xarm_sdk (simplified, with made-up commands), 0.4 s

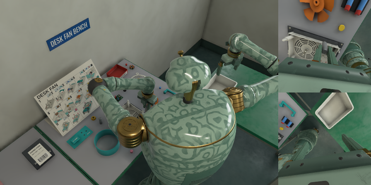R 334 -441 307, -1 -1 -100, 2 -100 1, 110. L 388 36 106, 1 0 -100, -82 -57 -1, 19. Base. Camera -398 373 1231, 61 -22 -76, -34 -94 0
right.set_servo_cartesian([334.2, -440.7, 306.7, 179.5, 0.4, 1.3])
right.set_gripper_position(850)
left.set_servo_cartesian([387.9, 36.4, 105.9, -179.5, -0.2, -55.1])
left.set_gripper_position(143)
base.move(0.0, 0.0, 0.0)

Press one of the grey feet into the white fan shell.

left.set_servo_cartesian([308.4, 22.5, 98.8, -179.8, 0.4, -59.2])
left.set_gripper_position(73)
base.move(0.2, -0.1, 0.0)
